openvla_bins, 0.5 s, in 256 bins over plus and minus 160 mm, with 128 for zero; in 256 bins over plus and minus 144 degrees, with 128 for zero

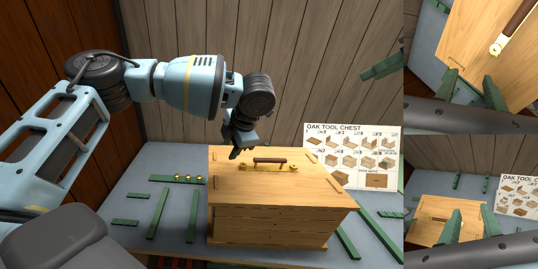R 401 -140 367, -21 28 94, 95 -16 26, 34. L 87 44 491, -12 61 78, 24 78 -57, 44. Base. Head 30 31. Camera 599, 0 -86 -51

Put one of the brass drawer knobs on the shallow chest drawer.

128 128 128 128 128 128 79 80 129 174 123 121 119 101 128 128 128 128 128
